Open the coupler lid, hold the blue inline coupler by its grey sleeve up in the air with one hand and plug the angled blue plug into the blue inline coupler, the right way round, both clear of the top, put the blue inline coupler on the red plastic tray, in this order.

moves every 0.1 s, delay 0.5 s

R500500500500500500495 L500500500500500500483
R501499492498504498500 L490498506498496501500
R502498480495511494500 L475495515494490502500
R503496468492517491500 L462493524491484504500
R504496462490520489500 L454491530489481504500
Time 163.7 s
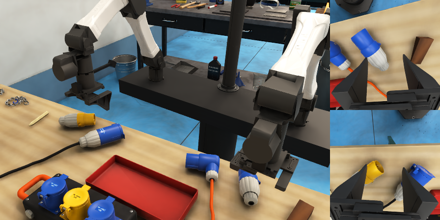C531 R440630472499600500582501443075 L563630384500600499581499442075

R504497461490520489500 L452494530489480505500
R504499460489520489500 L453499530489480505500
R503503459489520490500 L454509530490480504500
R503506458489520490500 L454519531491481503500
R502507466491516491500 L463520525492485502500
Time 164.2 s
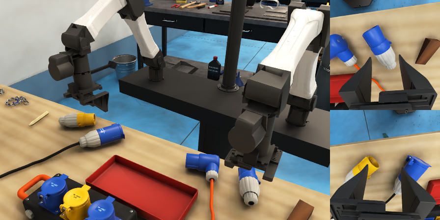C531 R441629464506599491572490431070 L552629391498600491589498454058

R500505479 L478516516
L493512509499496499500
L500509504
hold
R498509490499500501500 L502512496500499500500
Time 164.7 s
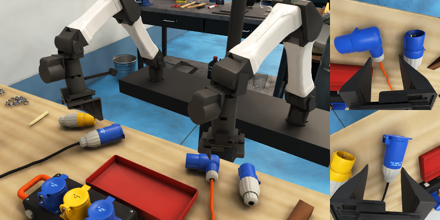C531 R443629449515596475550471418070 L534631403496597478598499479058

R497521482500499502500 L504522486500498503500
R495531477500499503500 L505530483500498504500
R495534476 L505533484
R496531479500499501500 L506531490
R496525482 L505527494
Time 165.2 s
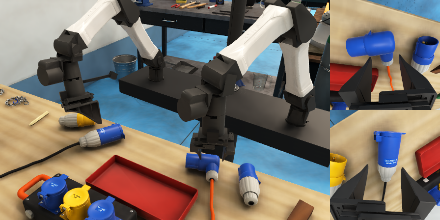C531 R444630446516595472545467417070 L530633405496597476599500484058

R497518487 L504520497
R498512492 L503514499501500500500
hold
hold
R499503496500500501460 L504506502502500499460
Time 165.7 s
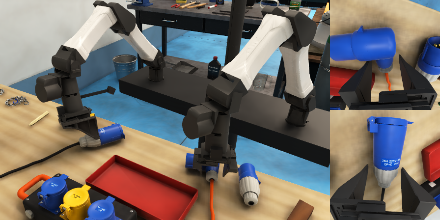C531 R442641439515595472547468418070 L531643399492596475599504486058

R499503497500500501460 L504506501502500499460
R499504498500500500460 L503506501501500499460
R500504498500500500490 L503506501501500499490
R501500497500500500490 L502502500501500500490
R507479494499502500490 L496482497500502502490
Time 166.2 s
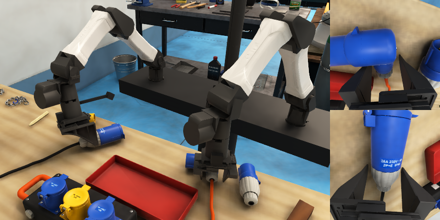C531 R441644437515595472547468418070 L531646398492596474599505487056

R514456489498504501500 L491461492498504503500
R524441484497506501500 L487449487498507503500
R531435479496507501500 L484446482498510504500
R538445475495509502500 L481454479498513504500
R545459473495511502500 L480462477498515504500
R550471473496513501500 L480473477499516503500
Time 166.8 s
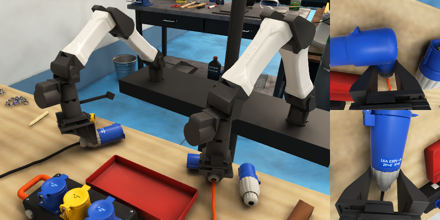C531 R442643437515595472546469417053 L531645398492597475599505486033

R553479474497513500500 L481484479500517501500
R553480474497513500500 L483492480501517500500
R553479472497513500500 L483493480500517500500
R554484473498513500500 L482492479500517500500
R553487473499513500500 L481491478499517501500
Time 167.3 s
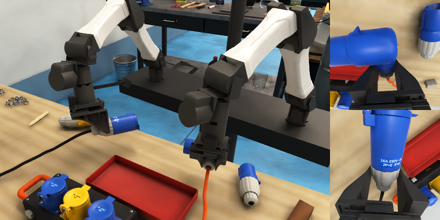C531 R457626429510595470536469412053 L526628392486596475595506470033

R549487474498512500500 L481491478500517501500
R542489477498510500500 L484492480500516501500
R529493484498507500500 L489494486500511501500
hold
hold
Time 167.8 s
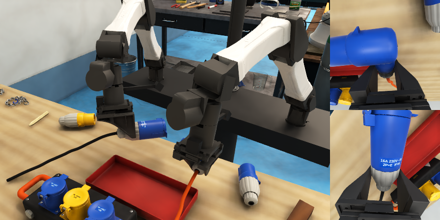C531 R479624420504596471518471406053 L519625384481596480585505447033

hold
L498502508504501499500
L498504516506501498500
L498502520506501498500
R499498495 L497497521
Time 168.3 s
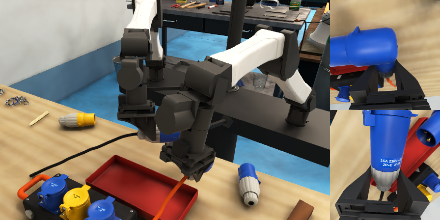C531 R491621413500595470508470405053 L514623378477596482575506434033

R497497493498502500500 L504497519503502500500
R496495491497503501500 L514497516503501499500
R496492490495503501500 L518493513501499500500
R496489490494505501500 L518489513500496501500
R496488491493507500500 L521487515500493501500
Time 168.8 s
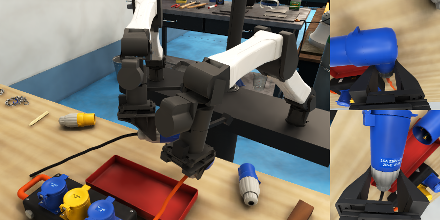C531 R492621413500595470508470405053 L514624382480597487575507434033

R495487491493509500500 L523489519501491500500
R496484492492510501500 L523492523502489499500
R495480490491510502500 L522494525502488499500
R494479489490511501500 L521494526502486498500
R495479487489511501500 L519494526502485498500
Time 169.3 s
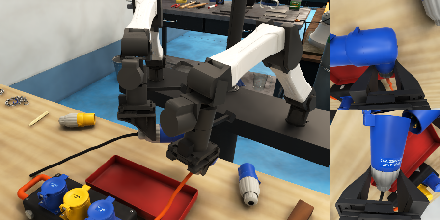C531 R491621413500595470507470405053 L519626387482598488576507436033

R495479486489511501500 L517494527502486498500
R495479486489511501500 L515495527503487499500
R495479485489511500500 L512495525503489499500
R496479485489511500500 L509495522503492499500
R497479483488510500500 L506495517
